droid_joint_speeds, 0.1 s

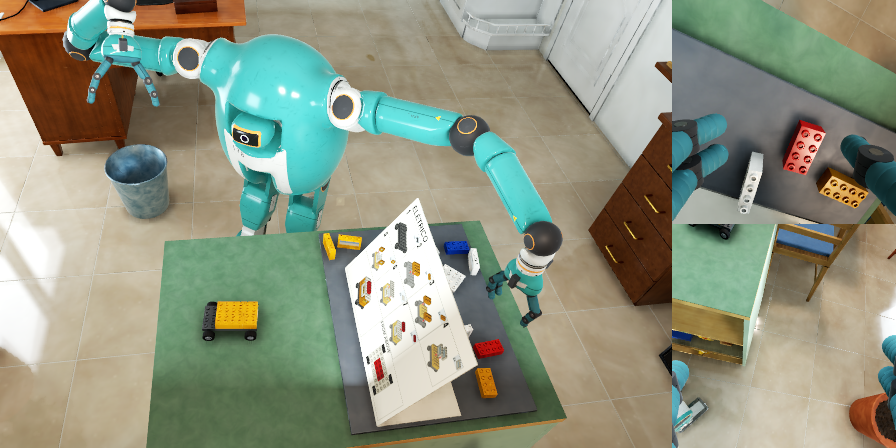R joints 45 84 32 141 -68 101 -69, 306 -260 1193, 57 29 -77, 68 -69 25, 126, tips 0 -75 146, 12 74 147, -12 74 147. L joints 51 106 -64 51 -62 77 14, 304 777 976, 4 6 -100, 58 81 7, 77, tips 0 48 146, 12 -46 147, -12 -46 147. Torso joints 468. Base. Camera 1080 588 1964, -63 -21 -75, -40 91 8

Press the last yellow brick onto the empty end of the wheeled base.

[0.04, 0.04, -0.01, 0.02, 0.04, -0.03, 0.04, 0.00, 0.000, 0.000, 0.000, 0.000, 0.000, 0.000, 0.000, 0.000, 0.000, -0.02, 0.00, -0.01, -0.04, 0.04, -0.01, -0.04, 0.38, 0.000, 0.000, 0.000, 0.000, 0.000, 0.000, 0.000, 0.000, 0.000, 0.000, -0.010, 0.009, -0.02]
